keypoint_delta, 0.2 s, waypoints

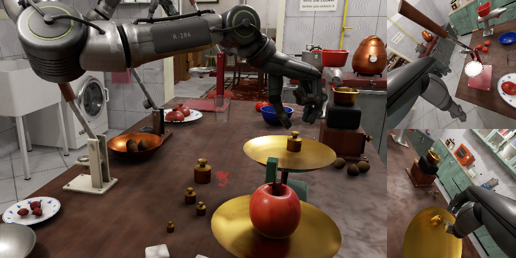R 228 216 712, 20 98 -7, 95 -17 27, 33, tips 18 32 147, 28 83 149, 7 83 148, -12 48 78, -25 47 70. L -136 37 1550, 0 100 0, -90 0 -43, 114, tips 18 13 147, 25 -124 148, 5 -124 149, -15 -125 145, -33 -123 122. Camera 403, 0 32 95, 100 1 0

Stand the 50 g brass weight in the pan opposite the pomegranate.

R492499473501499503493502499t500505499i500497500m500497500r500500499l501500499 L500500500500500500500500500
